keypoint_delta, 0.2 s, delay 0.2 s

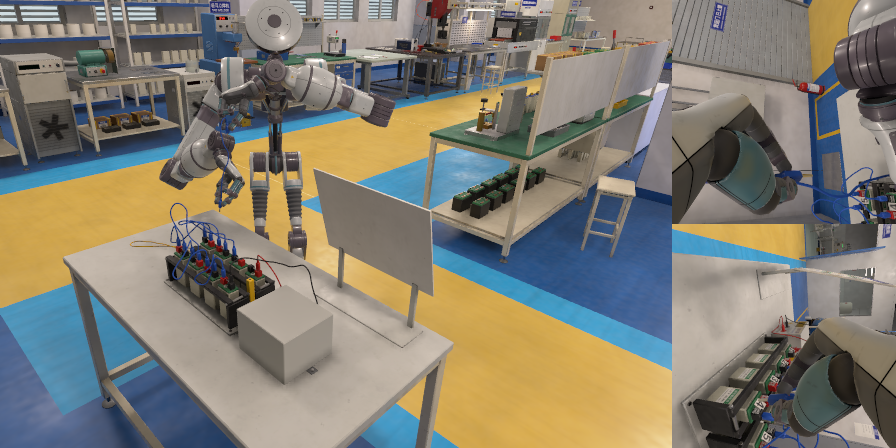R -400 690 1576, -36 66 -66, 88 0 -47, 0, tips 21 46 153, 24 73 154, 9 54 86. L -365 417 1610, -17 73 -66, 98 8 -17, 0, tips 22 -44 153, 24 -71 155, 9 -55 79. Base. Camera 920, 1 44 90, 100 -3 0

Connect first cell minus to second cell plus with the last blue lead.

R501497499499500501499500501t502510497i502489496m500500494 L501500496500500500500500500t502488496i502512496m500500500 B500500500
